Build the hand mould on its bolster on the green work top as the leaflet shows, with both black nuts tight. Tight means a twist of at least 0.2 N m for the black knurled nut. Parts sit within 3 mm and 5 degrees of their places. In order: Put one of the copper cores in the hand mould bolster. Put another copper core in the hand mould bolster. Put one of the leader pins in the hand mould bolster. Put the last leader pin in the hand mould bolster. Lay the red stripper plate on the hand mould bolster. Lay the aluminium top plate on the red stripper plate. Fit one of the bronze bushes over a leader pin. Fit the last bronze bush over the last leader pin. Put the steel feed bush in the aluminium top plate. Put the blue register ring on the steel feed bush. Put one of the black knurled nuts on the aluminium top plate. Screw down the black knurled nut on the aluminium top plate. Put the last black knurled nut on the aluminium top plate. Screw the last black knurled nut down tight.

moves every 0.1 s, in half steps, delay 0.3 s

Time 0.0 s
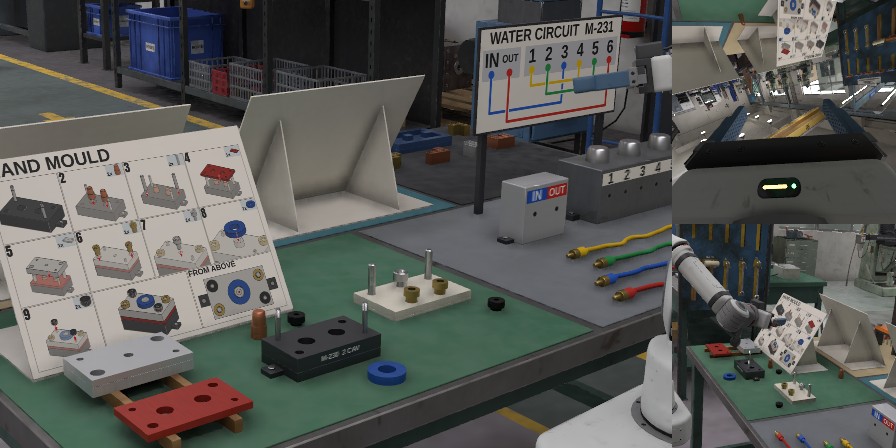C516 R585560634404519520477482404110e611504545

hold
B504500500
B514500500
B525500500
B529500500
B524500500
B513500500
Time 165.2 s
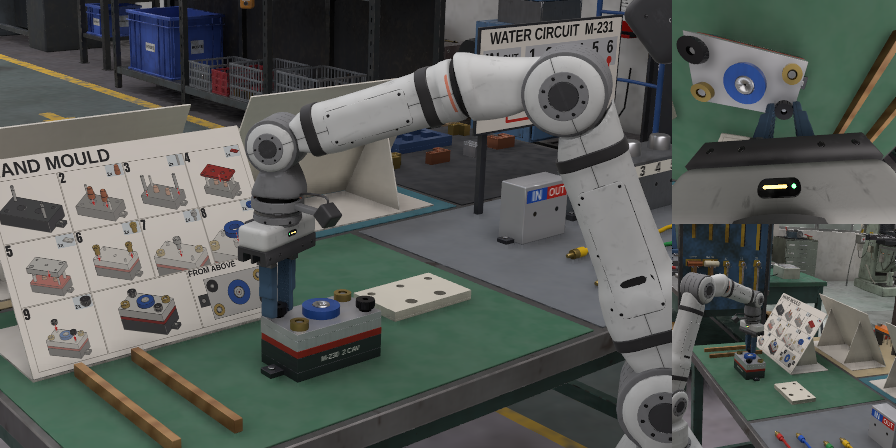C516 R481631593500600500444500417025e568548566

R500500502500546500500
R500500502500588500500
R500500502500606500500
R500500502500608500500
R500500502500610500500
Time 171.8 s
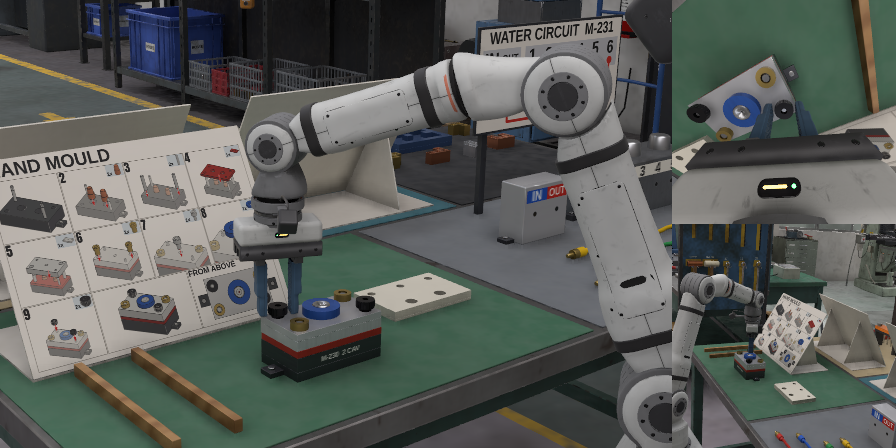C516 R481631593500600500407500463032e567548566

R500500500
hold
R500498500500500500468
hold
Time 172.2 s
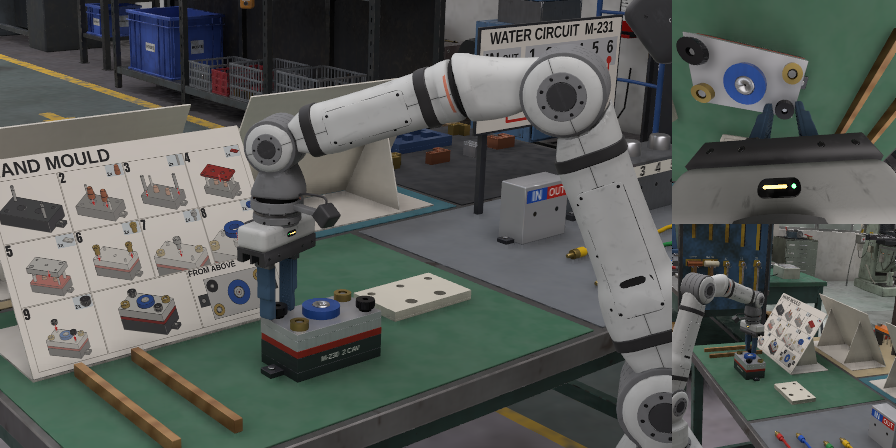C516 R481631593500600500444500417032e567548567

R500500500
hold
R502500502500508500500
R502500500500544500500
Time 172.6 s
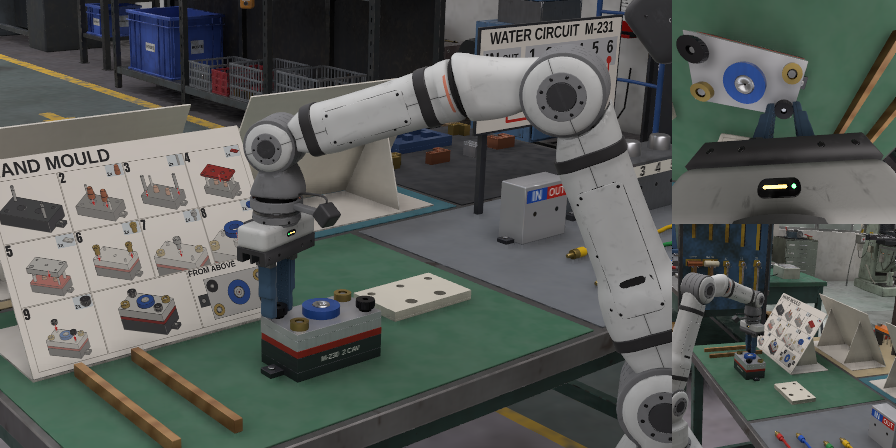C516 R481631593500600500444500417025e567548567

R502500500500582500500
R502500500500600500500
R500500500500602500500
R500500500500602500500
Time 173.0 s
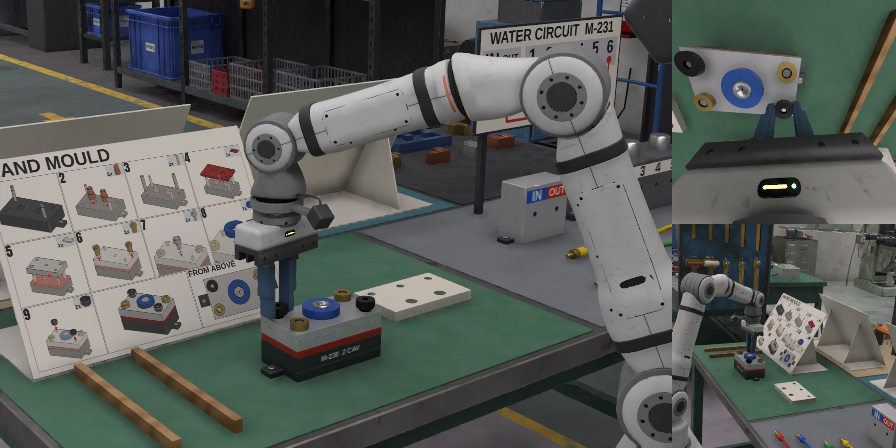C516 R481631593500600500421500439024e567548566

R500500500500602500500
R500500500500602500500
R500500500500604500500
R498500500500604500500
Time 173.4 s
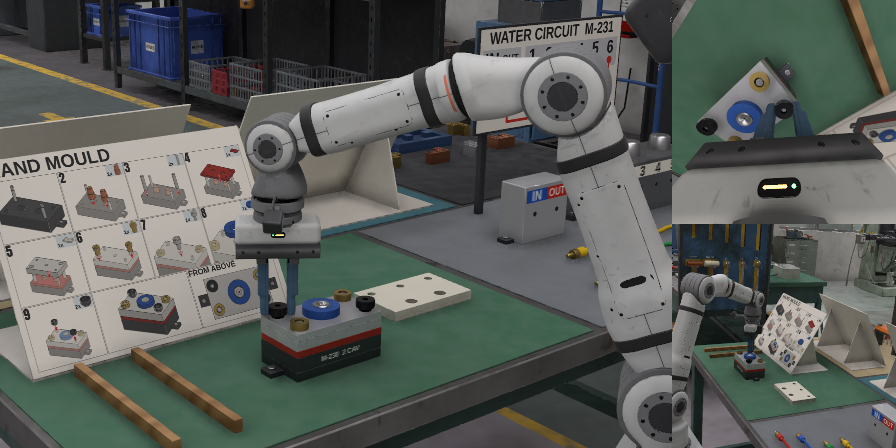C516 R481631593500600500401500512024e567548566

R498500500500602500500
R498500500500602500500
R498500500500602500500
R498500500500602500500
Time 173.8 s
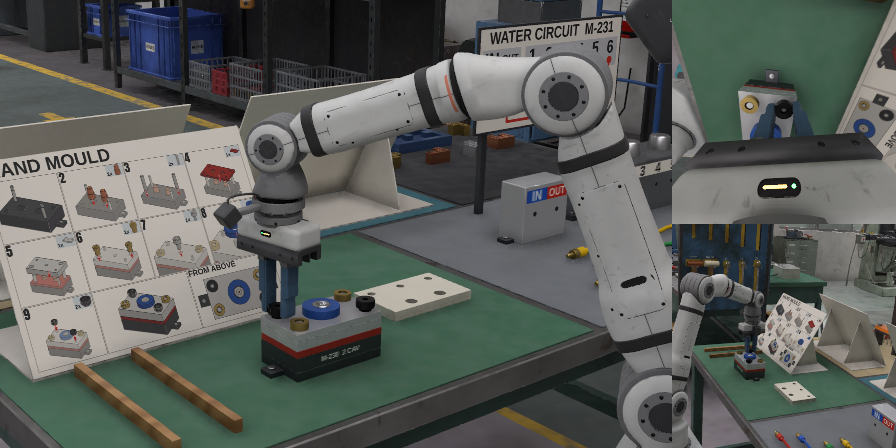C516 R481631593500600500437500578024e568548566

R496500502500604500500
R496500502500604500500
R496500502500602500500
R496500502500602500500
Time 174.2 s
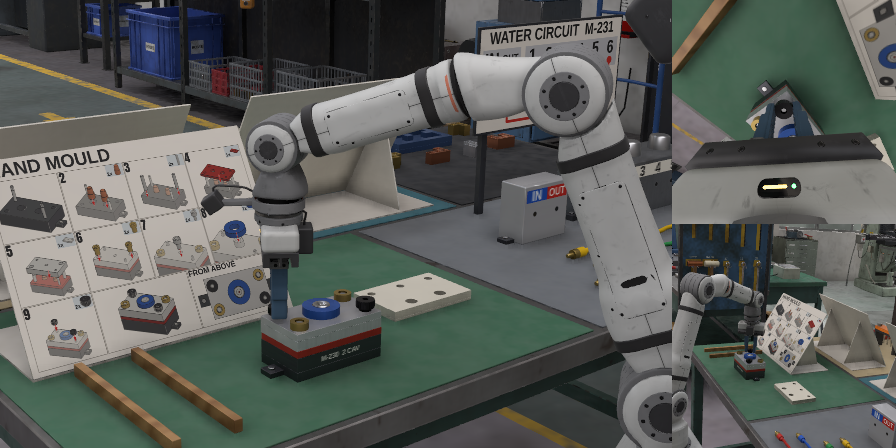C516 R481631593500600500500500600024e568548566

R496500504500600500500
R498500504500590500500
R498500504500578500500
R498500504500562500500
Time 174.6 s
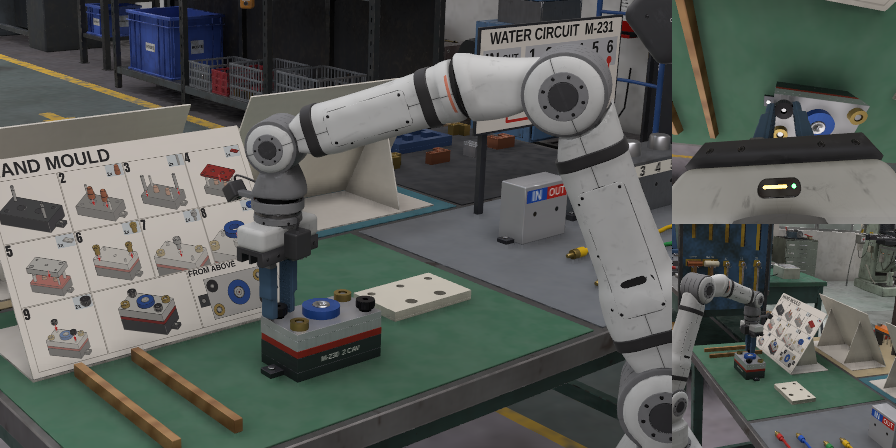C516 R481631593500600500570500572024e567548566

R498500504502546500500
R498500504502526500500
hold
hold
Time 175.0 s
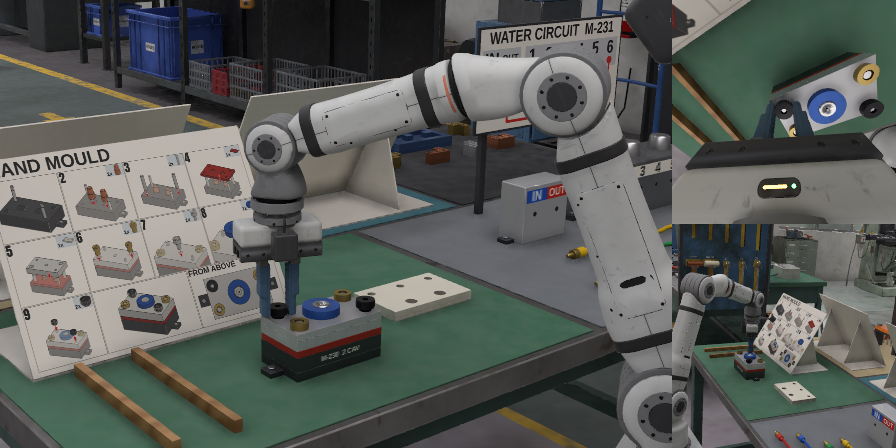C516 R481631593501600500597500525025e567548566

R500498502500502502510
hold
hold
R500500500
hold
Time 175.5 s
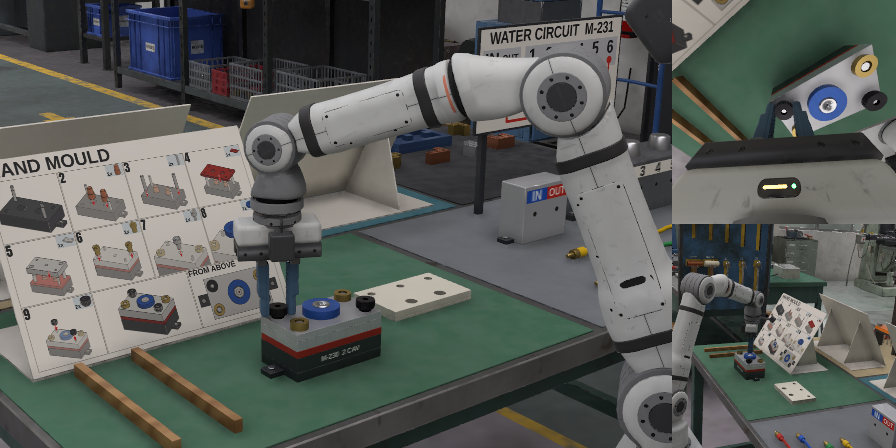C516 R481631593500600500598500521025e567548566

hold
R500480500
R500462500502498500500
R502458502506486502500
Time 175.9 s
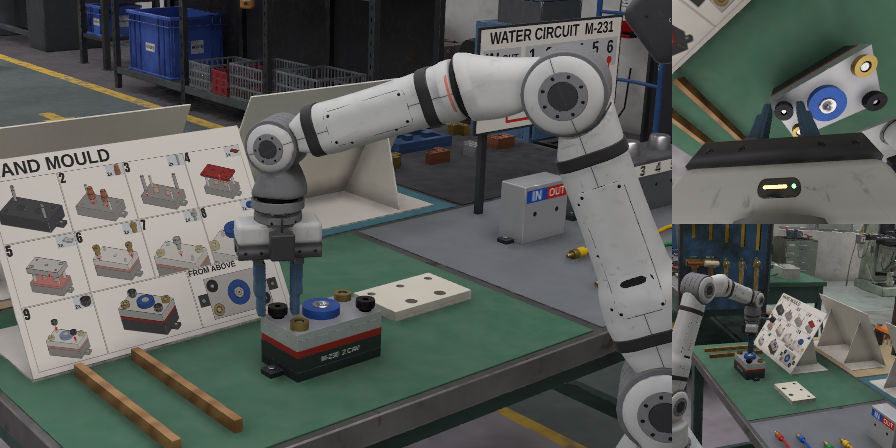C516 R481631593500600500598500520035e568548566

R502464502512472503525
R504468502516466505500
R508468499517466507500
R512468499515466507500
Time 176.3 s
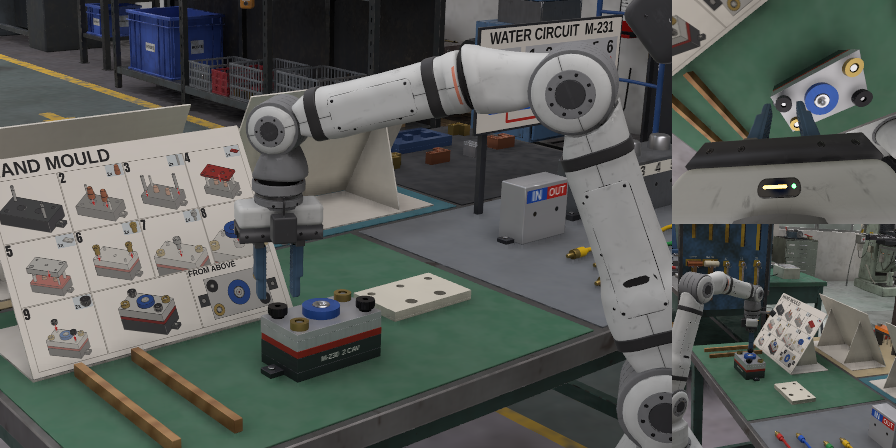C516 R481624594499600503596500527035e569547566

R512470499515466507500
R514472497515466509500
R516472495515466511500
R518474495513466511500
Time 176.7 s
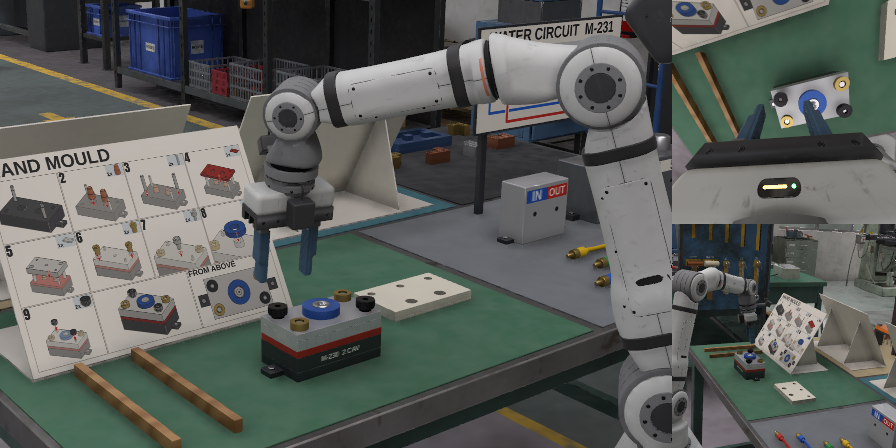C516 R483617594492599514586500551059e576545562

R518476495513466511500
R518476495511466513500
R520476493511466513500
R520478493509466513500
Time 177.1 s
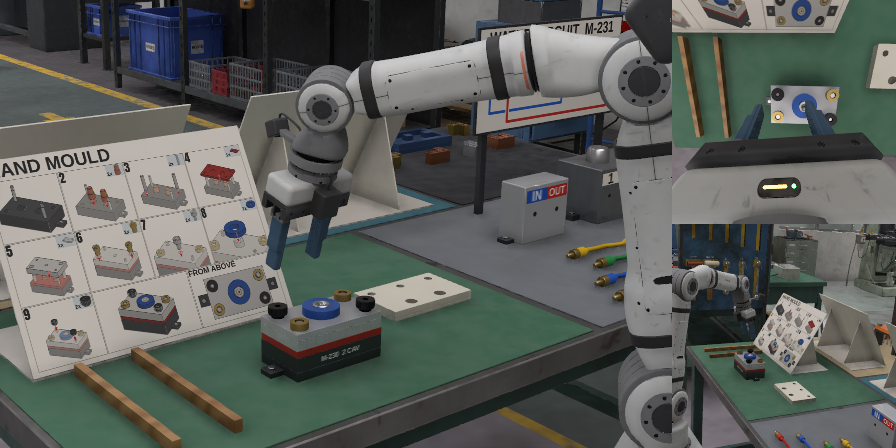C516 R487611592477595521567500574060e590542558

R521480490507466514500
R521480490507468514500
R517480491507470514500
R512486493505478510500
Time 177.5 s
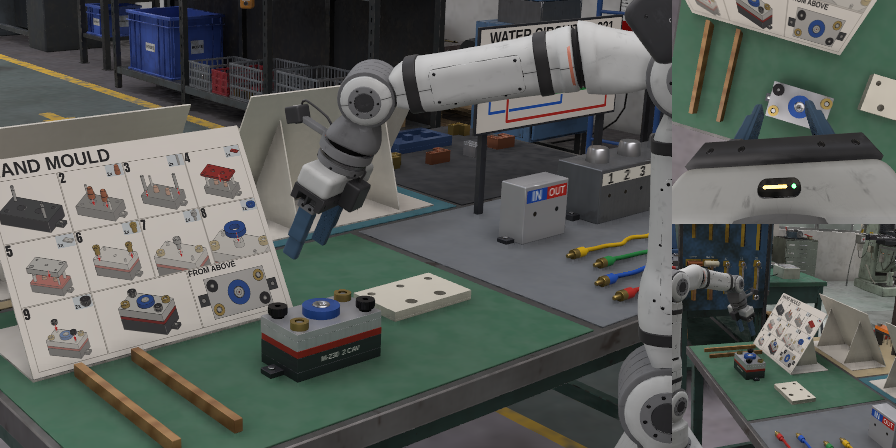C516 R491606591462591519546500589060e603541555

R508492495502488506500
hold
hold
hold
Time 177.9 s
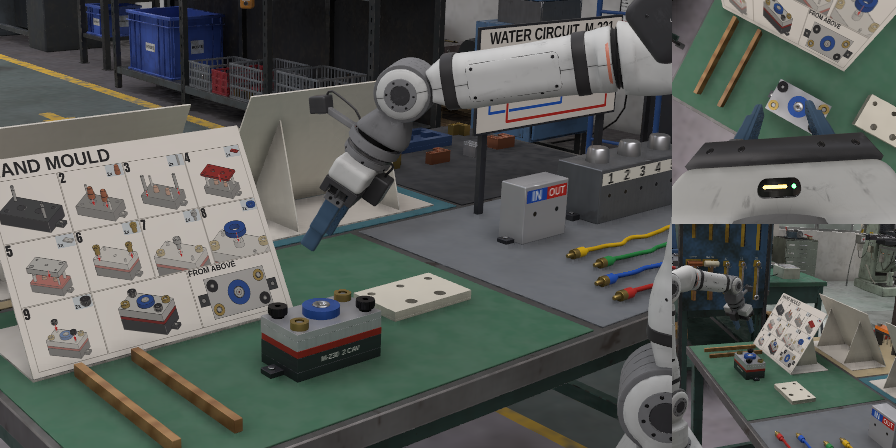C516 R494603589453587516531500595060e610541553

hold
hold
hold
hold
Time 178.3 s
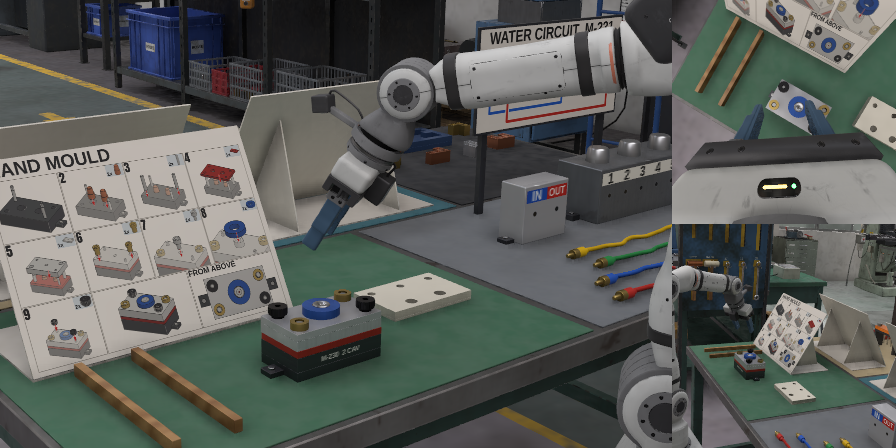C516 R494603589452587515530500595060e611541553

hold
hold
hold
hold
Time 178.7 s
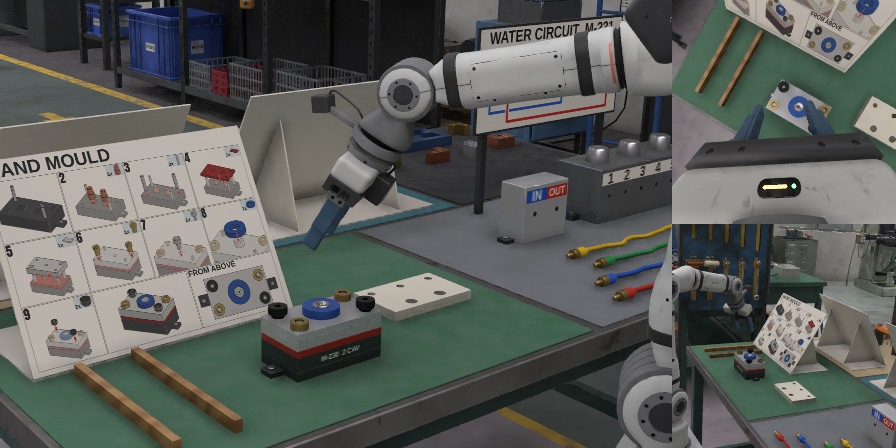C516 R494603589452587515530500595060e611541553

done
